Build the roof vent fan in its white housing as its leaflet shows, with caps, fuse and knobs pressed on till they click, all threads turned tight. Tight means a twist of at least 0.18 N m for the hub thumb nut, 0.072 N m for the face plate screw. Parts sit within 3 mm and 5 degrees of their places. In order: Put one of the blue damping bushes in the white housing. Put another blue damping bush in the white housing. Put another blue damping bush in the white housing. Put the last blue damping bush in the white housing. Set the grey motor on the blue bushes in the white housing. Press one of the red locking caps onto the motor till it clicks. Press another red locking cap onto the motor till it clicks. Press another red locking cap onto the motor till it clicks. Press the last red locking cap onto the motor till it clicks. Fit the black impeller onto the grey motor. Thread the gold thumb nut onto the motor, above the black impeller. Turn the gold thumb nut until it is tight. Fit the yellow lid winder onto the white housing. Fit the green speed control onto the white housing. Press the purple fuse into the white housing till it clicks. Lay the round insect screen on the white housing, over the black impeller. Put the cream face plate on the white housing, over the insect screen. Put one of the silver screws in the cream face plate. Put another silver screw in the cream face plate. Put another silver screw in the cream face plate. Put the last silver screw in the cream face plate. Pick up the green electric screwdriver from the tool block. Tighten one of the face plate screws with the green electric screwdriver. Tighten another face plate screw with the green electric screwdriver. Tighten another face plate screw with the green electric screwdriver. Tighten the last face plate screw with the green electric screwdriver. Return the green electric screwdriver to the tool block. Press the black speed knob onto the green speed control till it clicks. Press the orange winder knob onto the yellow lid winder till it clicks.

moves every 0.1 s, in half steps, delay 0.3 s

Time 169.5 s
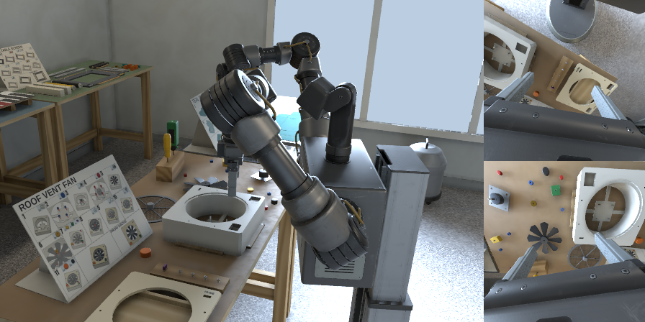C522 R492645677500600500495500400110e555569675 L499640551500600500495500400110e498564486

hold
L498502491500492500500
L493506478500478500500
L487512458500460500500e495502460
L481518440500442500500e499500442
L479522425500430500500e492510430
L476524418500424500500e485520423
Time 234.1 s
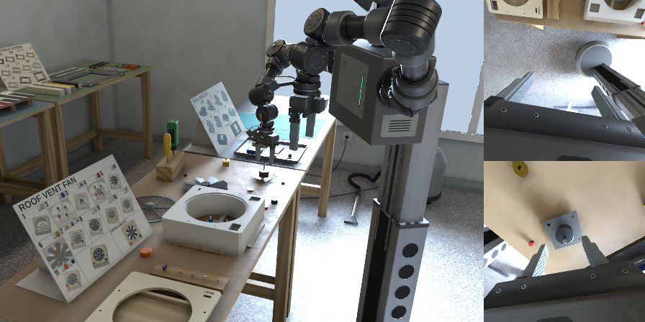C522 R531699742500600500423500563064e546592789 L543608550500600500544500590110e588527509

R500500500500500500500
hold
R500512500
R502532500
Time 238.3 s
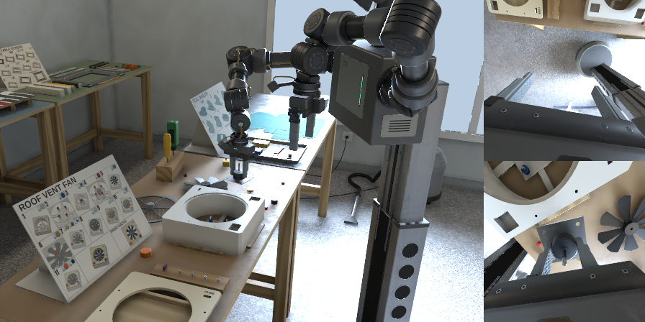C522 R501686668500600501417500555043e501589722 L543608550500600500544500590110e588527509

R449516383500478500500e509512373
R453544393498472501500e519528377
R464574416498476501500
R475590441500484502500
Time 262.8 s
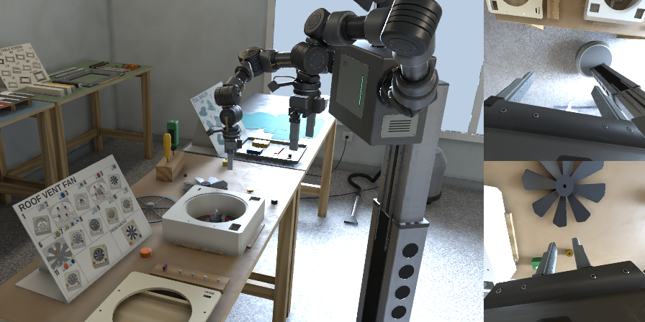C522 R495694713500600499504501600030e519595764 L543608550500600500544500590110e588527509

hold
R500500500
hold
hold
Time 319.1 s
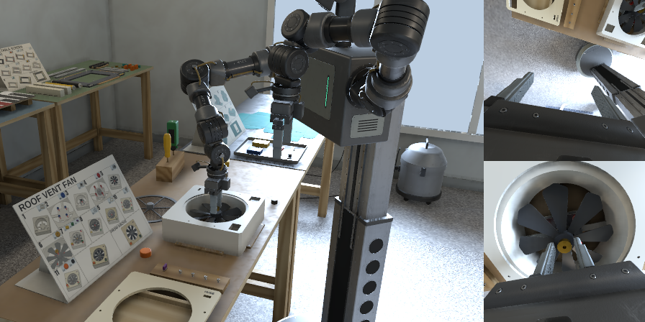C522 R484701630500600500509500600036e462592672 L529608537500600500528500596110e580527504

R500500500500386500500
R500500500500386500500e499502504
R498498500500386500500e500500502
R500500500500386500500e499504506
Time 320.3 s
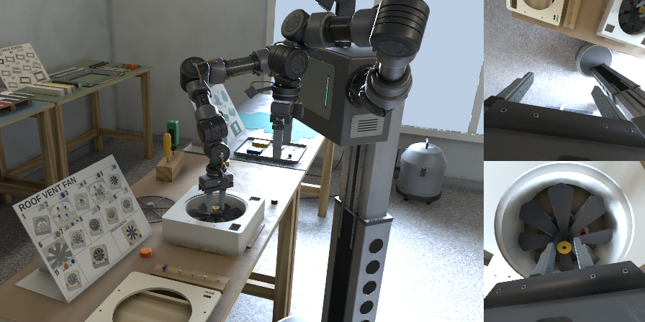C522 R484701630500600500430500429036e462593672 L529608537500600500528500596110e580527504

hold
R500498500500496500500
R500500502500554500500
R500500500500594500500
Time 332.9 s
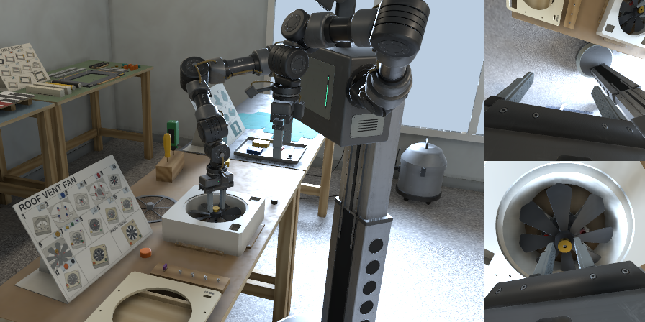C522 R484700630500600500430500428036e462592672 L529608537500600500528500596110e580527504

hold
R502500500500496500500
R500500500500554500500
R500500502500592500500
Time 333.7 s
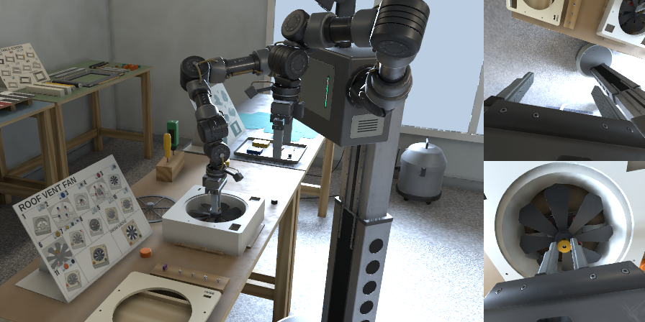C522 R484700630500600500457500410024e462594673 L529608537500600500528500596110e581527504

R500500500500616500500
R500500500500614500500e501520515
R502500500498616500500
R502500500500614500500
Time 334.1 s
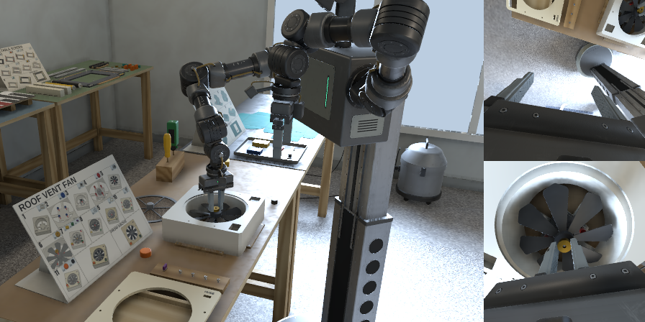C522 R484700630500600500405500469024e462599677 L529608537500600500528500596110e581527504

R502500500500616500500
R500500500500614500500
R500500500500616500500e503516505
R502500500500616500500e498496501
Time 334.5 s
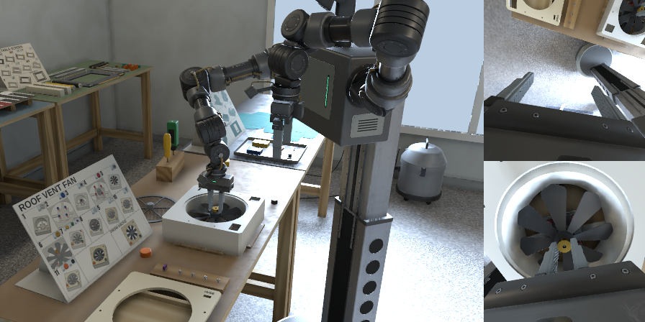C522 R484700630500600500413500548024e463604680 L529608537500600500528500596110e580527504

R502500500500614500500
R500500500500614500500e499494496
R500500500500614500500e498494500
R502500500500614500500
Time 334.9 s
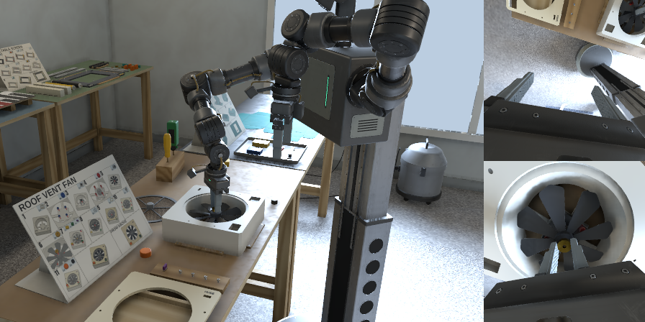C522 R484700630500600500476500597024e463606680 L529608537500600500528500596110e580527504

R502500500500616500500e500500498
R500500500500616500500
R500500500500614500500e499492496
R500498500500616500500e501498496
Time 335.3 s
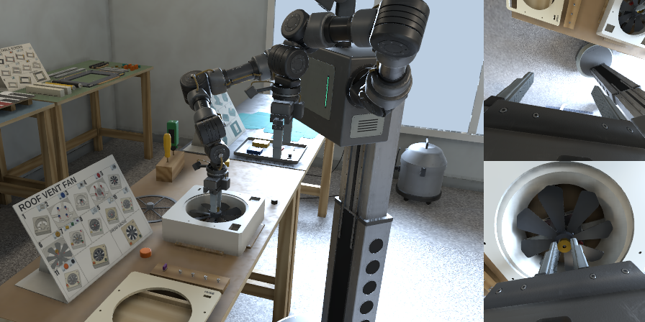C522 R484700630500600500554500584024e463606680 L529608537500600500528500596110e580527504

R500498500500616500500e500500500
R500498500500616500500e500500500
R500498500500616500500e500500500
R500498500500608502500
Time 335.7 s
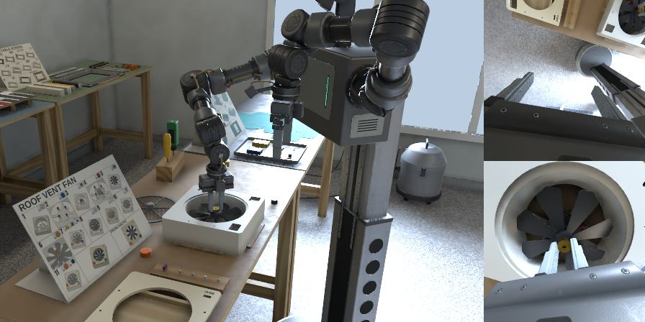C522 R484700630500600501598500518024e463606680 L529608537500600500528500596110e580527504

R500498500500570502500
hold
R500498500500506500500
hold
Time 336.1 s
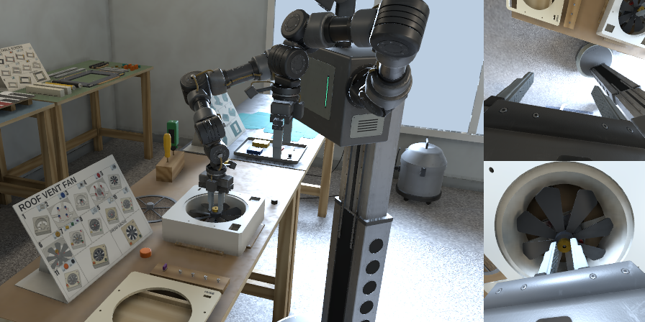C522 R484700630500600501583501444024e463607681 L529608537500600500528500596110e580527504

R500498500500500500500
R500498500500494500512
R500498500500484500500
R502498500500458500500
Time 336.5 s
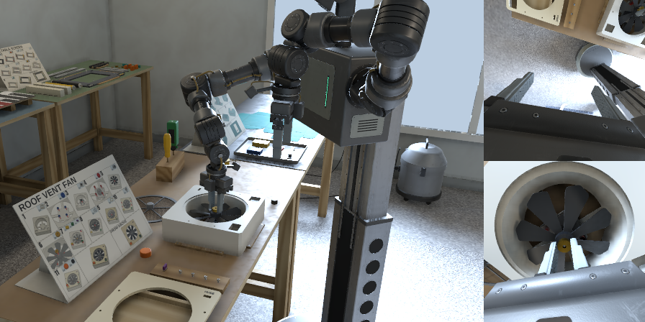C522 R484700630500600500580500439024e463608681 L529608537500600500528500596110e580527504

R502500500500422500500e498484491
R500500500500398500500
R500500500500388500500e497476487
R500500500500384500500
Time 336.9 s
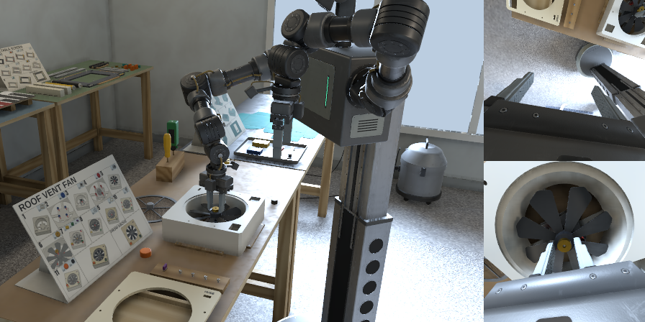C522 R484700630500600500591500458036e463606680 L529608537500600500528500596110e580527504

R500500500500384500500e497472487
R500500502500386500500
R500500502500386500500
R500500500500386500500e500476484
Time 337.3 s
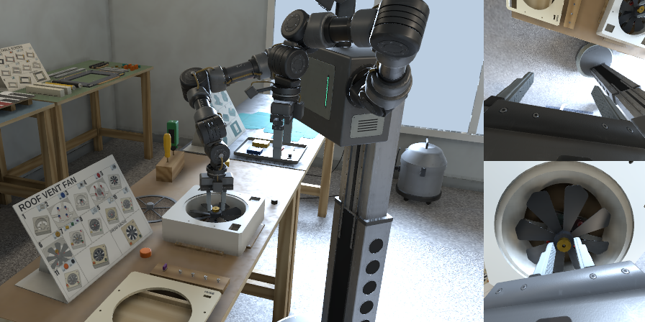C522 R484700630500600500593500536036e462601677 L529608537500600500528500596110e580527504

R500500500500384500500
R500498500500384500500
R502498500500386500500e502474482
R500500500500384500500
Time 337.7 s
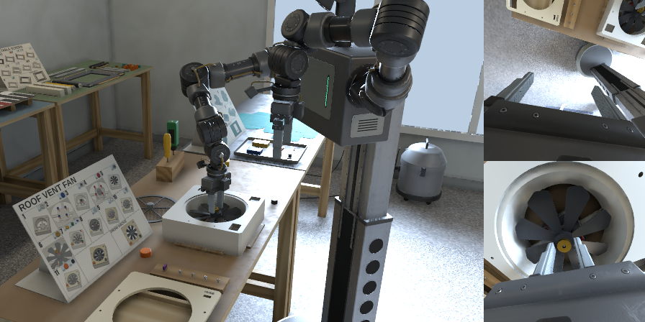C522 R484700630500600500538500592036e462596674 L529608537500600500528500596110e580527504

R500500500500384500500e499490498
R500500500500386500500e499504504
R500500500500386500500e498506508
R500498502500384500500e499502504
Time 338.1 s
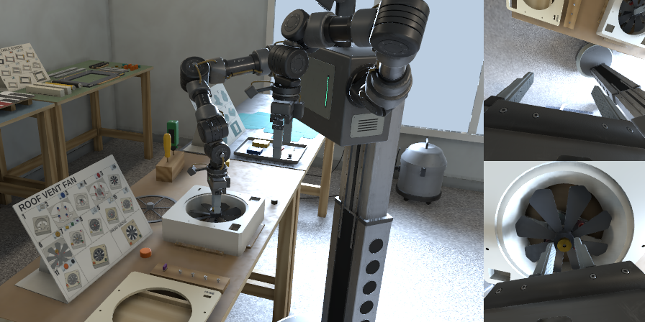C522 R484700630500600500458500591036e462592672 L529608537500600500528500596110e580527504

R500500502500386500500e499502504
R500500500500384500500
R500500498500386500500e500500500
R500500500500384500500
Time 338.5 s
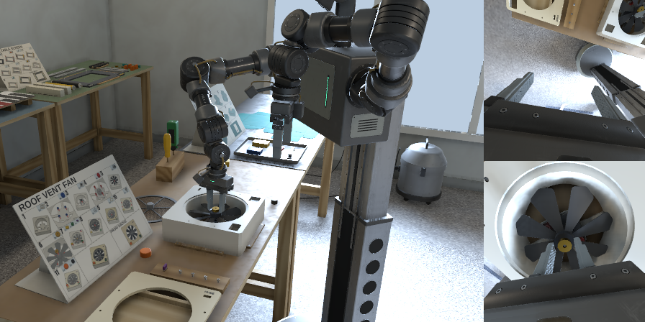C522 R484700630500600500405500531036e462593673 L529608537500600500528500596110e580527504

R500500502500386500500e499506506
R500498500500386500500
R502500500500386498500e500502502
R500498500500384500500e500498500
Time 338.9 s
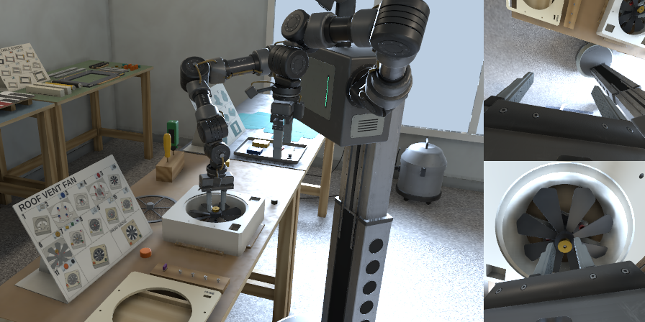C522 R484700630500600500412500452036e462592672 L529608537500600500528500596110e580527504

R500500502500386500500
R500500500500414500464
R500500500500468500500
R500500500500528500500
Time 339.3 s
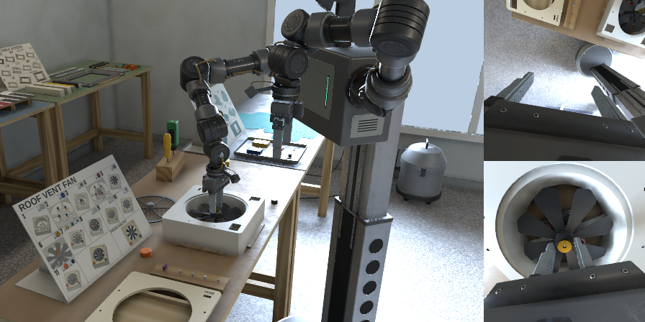C522 R484700630500600500475500403036e462591672 L529608537500600500528500596110e580527504

R500500502500578500500
R500500500500606500500
R500500500500614500500
R500500500500614500500
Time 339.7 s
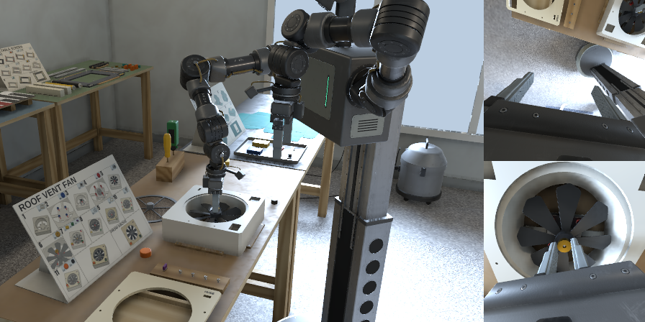C522 R484700630500600500486500401025e462592672 L529608537500600500528500596110e580527504

R500500500500614500500
R500500500500616500500
R500500500500614500500e502522511
R502500500500616500500
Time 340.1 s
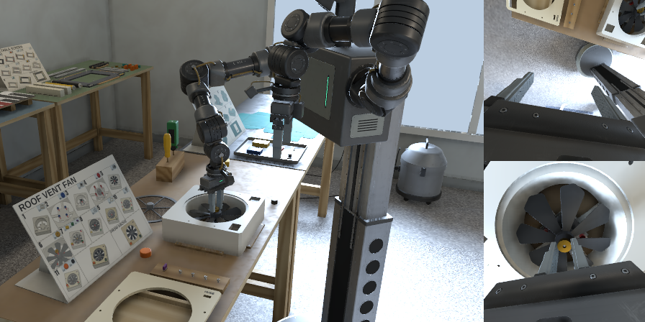C522 R484700630500600500419500442025e462598676 L529608537500600500528500596110e580527504

R502500500500616500500
R502500500500616500500
R500500500498614500500
R502500500498614500500e502516511
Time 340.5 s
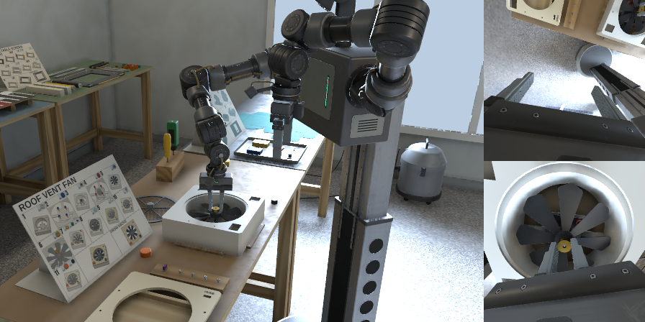C522 R484700630500600500402500520025e462603679 L529608537500600500528500596110e580527504

R502500500500616500500e500498498
R502500500500616500500
R502500500500614500500e500502500
R502500500500614500500e499496498
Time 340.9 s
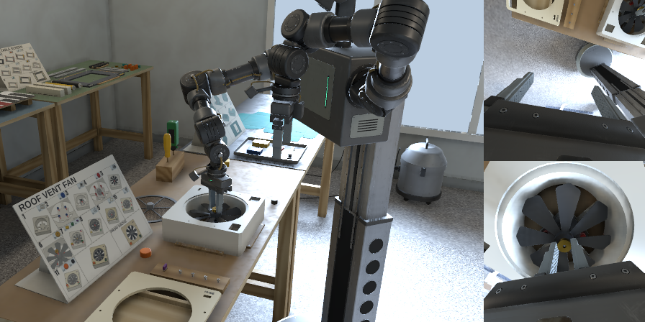C522 R484700630500600499448500585025e463606680 L529608537500600500528500596110e580527504

R502500500500614500500
R502500500500614500500e499494498
R500500500498616500500
R500500500498616500500e499492498
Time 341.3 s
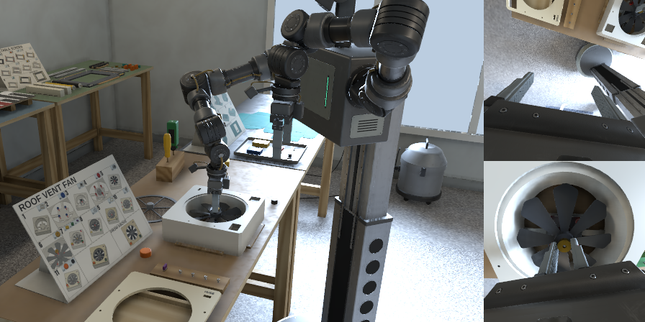C522 R484700630499600500526500596025e463606680 L529608537500600500528500596110e580527504

R500500498500616500500e500498498
R500500500500600500500
R500500500500572500500
R500500502500548500500e500500498
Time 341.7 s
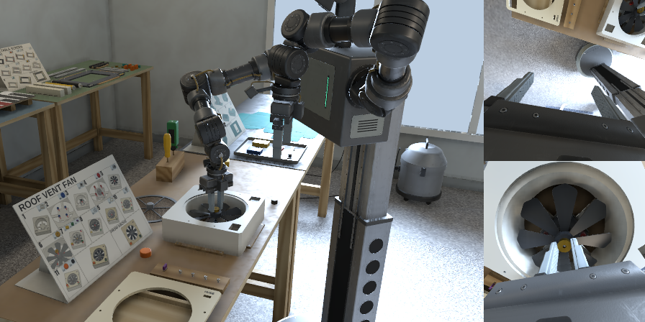C522 R484700630499600500588501547025e463605680 L529608537500600500528500596110e580527504

R500500502500540500500e498484491
R500500500500486500500e501506502
R500500500500472500500
hold
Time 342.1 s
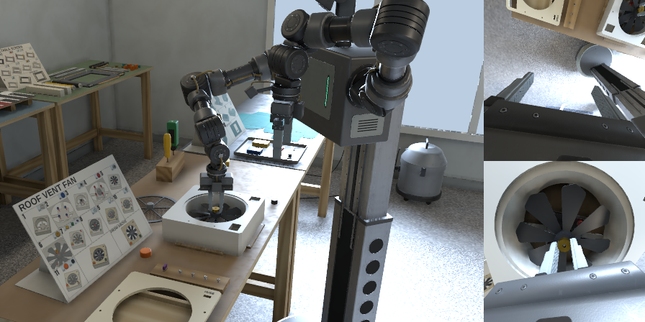C522 R484700630500600500600500501023e463605680 L529608537500600500528500596110e580527504

hold
hold
R500500500500498500513
hold
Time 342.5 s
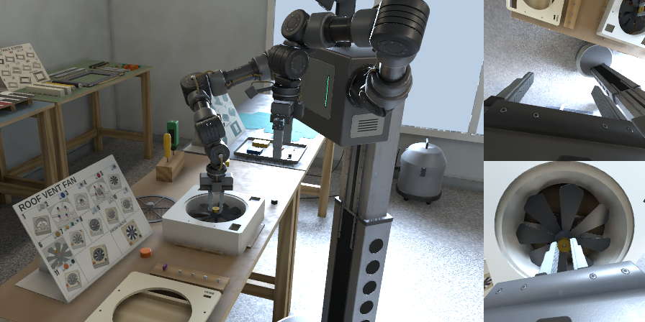C522 R484700630500600500600500509023e463607681 L529608537500600500528500596110e580527504

hold
hold
R501492504e496486501
R501476515e489464504
R500466533500500500514e483452521
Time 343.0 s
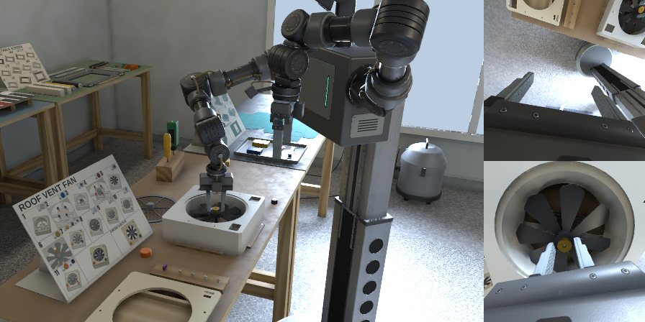C522 R484700630500600500600500510036e463607681 L529608537500600500528500596110e580527504

R501468558500502500500
R503476585
R503482612500502500500
R501486626500502500500
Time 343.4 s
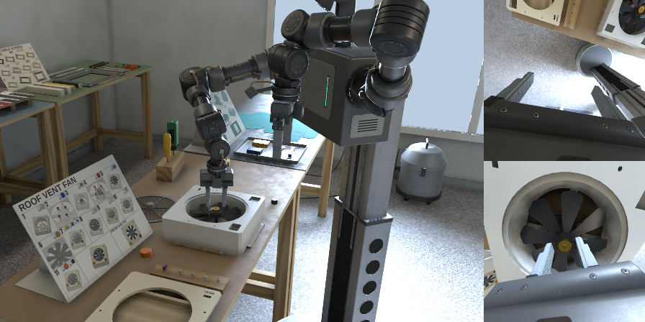C522 R484696634499600500600501510050e460600685 L529608537500600500528500596110e580527504

R502488630
R505492628500502498500e511486628
R505496627500504498500
R505498628
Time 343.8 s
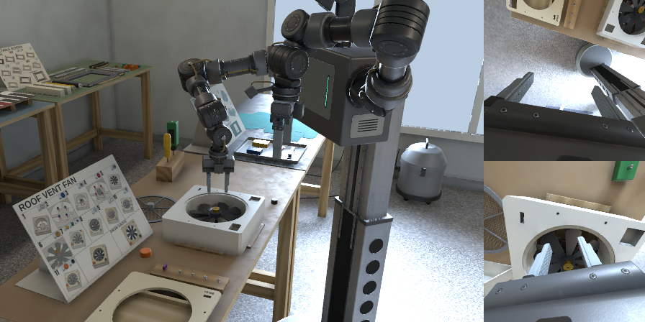C522 R485692657499600500600501508050e459598709 L529608537500600500528500596110e580527504

R506500631502502500500
R506504631
R506508631500502500500
R506512631
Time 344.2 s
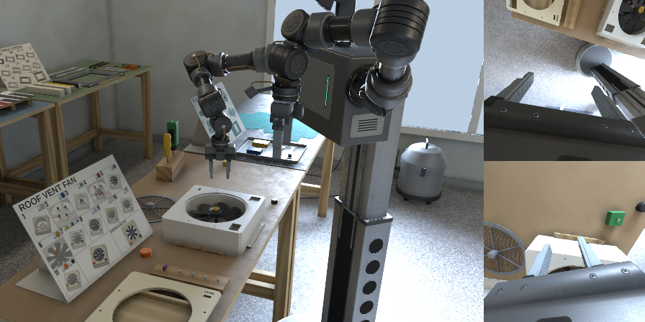C522 R486691683500600500600500507050e466595738 L529608537500600500528500596110e580527504

R507516627500502500500e596476623
R507520627e602476608
R505522627500502500500
R507524627
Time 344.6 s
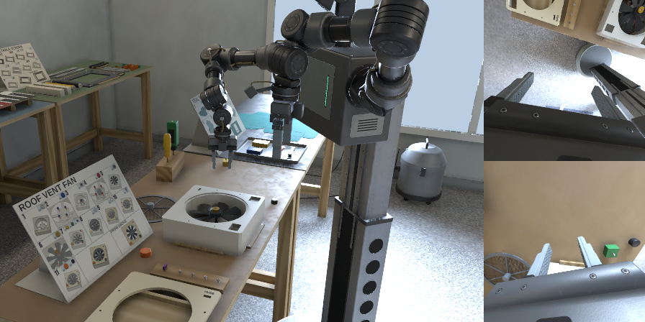C522 R487693710500600500600500505050e484593766 L529608537500600500528500596110e580527504

R507526627500502500500
R507526627500504500500
R505526628500504500500
R502522624502504500500
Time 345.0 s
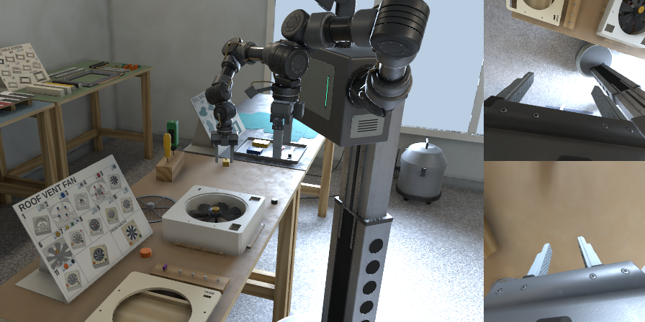C522 R488698736500600500600500504050e505588784 L529608537500600500528500596110e581527504

R501518617502506500500
R501514603
R500510578500504502500
R501506548
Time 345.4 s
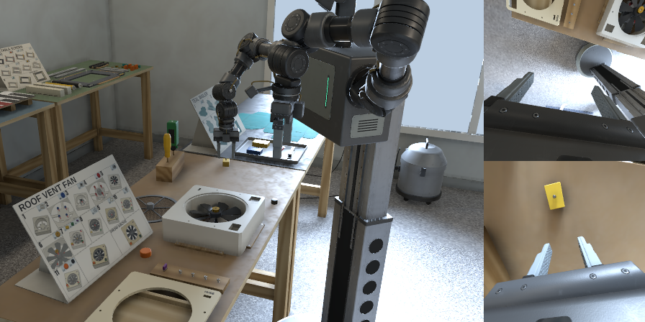C522 R489703762501600500600499501050e518584790 L529608537500600500528500596110e581527504

R501502521
hold
hold
hold
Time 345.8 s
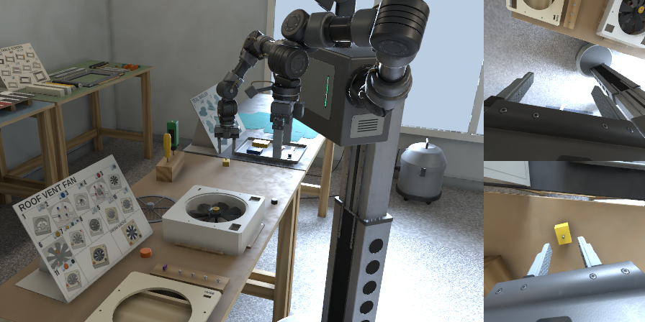C522 R490705777500600500600500499050e521583791 L529608537500600500528500596110e580527504

hold
R500502500
hold
R500502500
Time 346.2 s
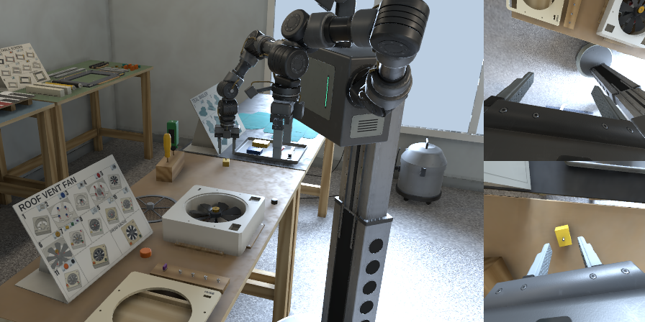C522 R489705777500600500600500499050e521583791 L529608537500600500528500596110e580527504

hold
hold
R499514498
R499528498
R499536498500502498500
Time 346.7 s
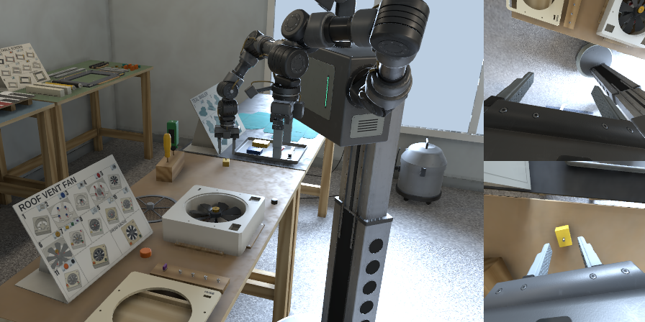C522 R489705777500600500600500499050e521583791 L529608537500600500528500596110e580527504

R498536500
R498530500
R498524500
R502512500
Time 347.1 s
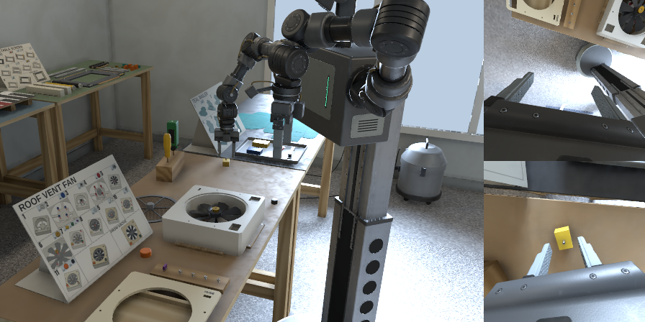C522 R489711776501600500600499498050e515587788 L529608537500600500528500596110e581527504

R502504500
hold
R500500500500500500460
R500500500500500500460
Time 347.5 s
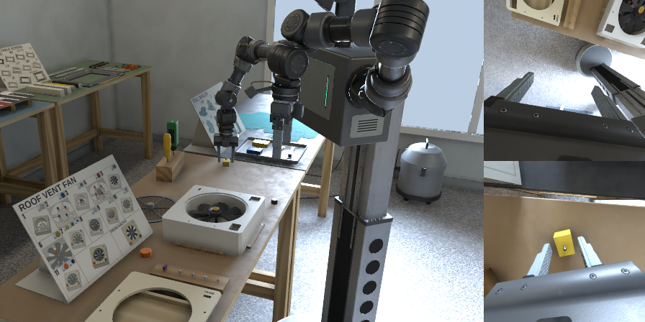C522 R489715776501600500600499498050e512588787 L529608537500600500528500596110e580527504

R500500500500500500460
hold
hold
R500498500500500500461
hold
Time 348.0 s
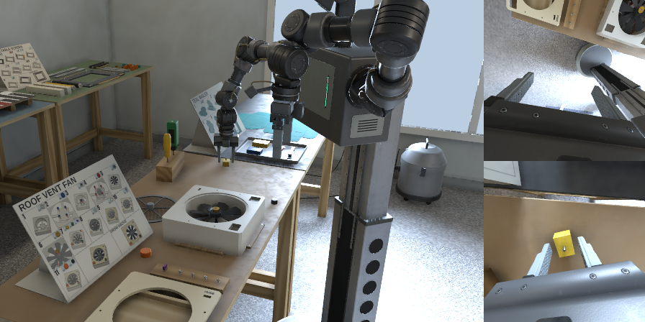C522 R489715776501600500600499498039e512588787 L529608537500600500528500596110e580527504

hold
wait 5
R499500494500498500500
R493500468498490501500
R486498419491478502500
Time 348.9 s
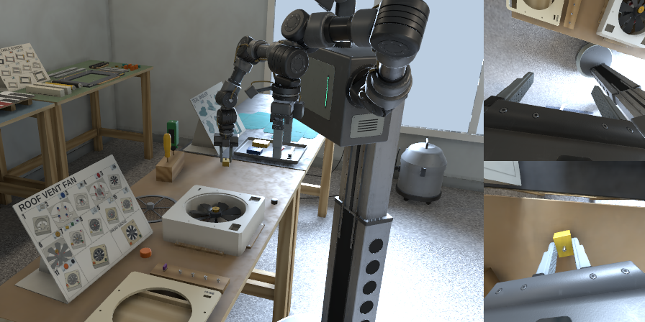C522 R489715776501600500600499498029e512588787 L529608537500600500528500596110e580527504

R477492361485462501500
R477474301478440499500
R482448260470416495500e421516451
R501418258467402490500e406508435
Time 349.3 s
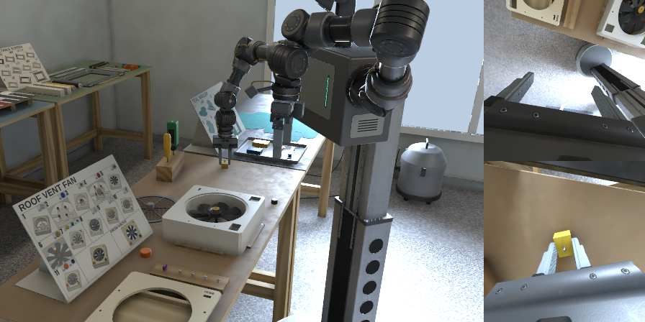C522 R486714761500600495599501512029e509590785 L529608537500600500528500596110e580527504

R520398285469396484500e398490425
R537388326472394481500e401482415
R542392381478404478500e411468415
R541406423487420478500e426468421
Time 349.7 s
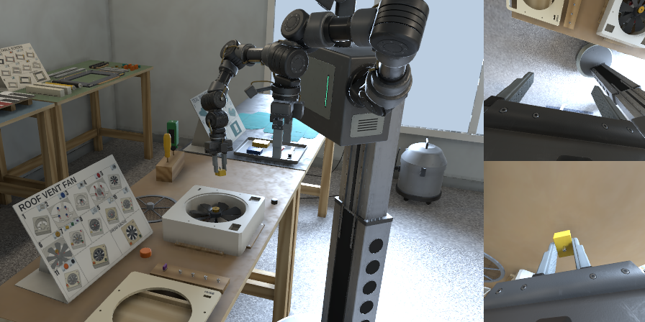C522 R486699714515596478571505570029e491592773 L529608537500600500528500596110e580527504

R530430458492440482500
R519456480495462486500
R508482494
hold
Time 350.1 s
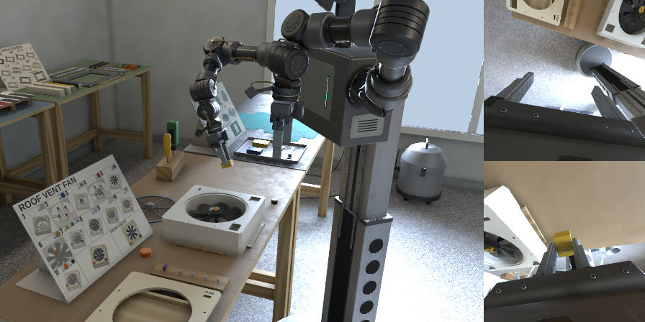C522 R493680695539590484522508597029e476586758 L529608537500600500528500596110e580527504

hold
R500500500500500500500
R500500500
hold
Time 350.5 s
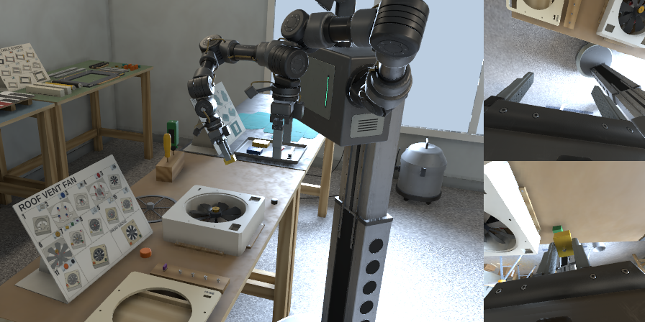C522 R494678694543589485515509598029e475585756 L529608537500600500528500596110e580527504

R497500495500498500500
R493498488501492502500
R487496476501486504500
R480492464503482507500
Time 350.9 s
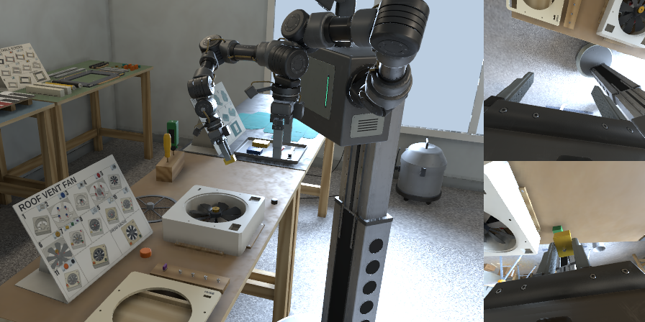C522 R494678694543589486515509599029e474585756 L529608537500600500528500596110e580527504

R475490451502476509500
R471486440502470511500e455478413
R471484430502466511500e452470396
R471480421501462513500
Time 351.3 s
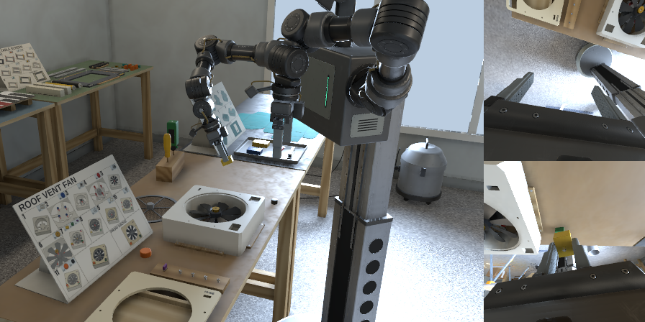C522 R490677687541591492502508600029e468583746 L529608537500600500528500596110e580527504

R473476412498456516500
R476474402498452518500e473466370
R482472393496450518500e482458364
R492470387496448518500e494456359
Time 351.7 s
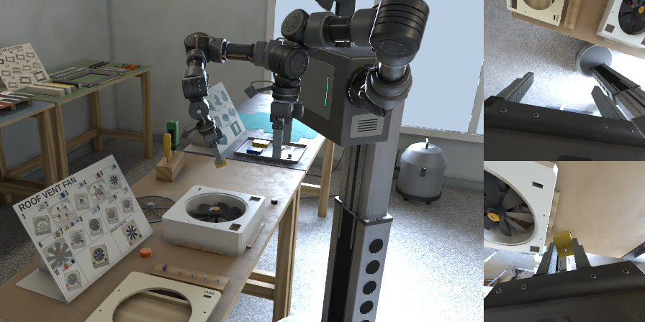C522 R484673671533594503474506596029e460578723 L529608537500600500528500596110e580527504

R501466383492446519500e507456364
R510466385490444518500e518458373
R518466387488444516500e526456381
R527468391488446516500
